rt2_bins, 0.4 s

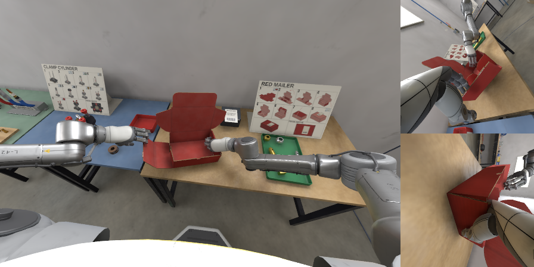R 603 -18 36, 77 19 -61, -29 96 -7, 4, tips 19 51 133, 24 71 134, 6 70 134, -11 67 130. L 479 333 149, 41 -8 -91, -29 93 -21, 50, tips 13 -18 134, 25 -84 135, 6 -84 135, -12 -84 131. Base. Head 6 50. Camera 130 10 670, 64 7 -77, 11 -99 0

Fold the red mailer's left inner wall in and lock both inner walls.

0 126 131 129 104 119 106 255 128 129 128 128 128 128 128 128 128 128 129 129 128 128 128 128 128 128 132 128 128 128 128 128 128 128 128 128 128 128 128 128 128 128 128 128
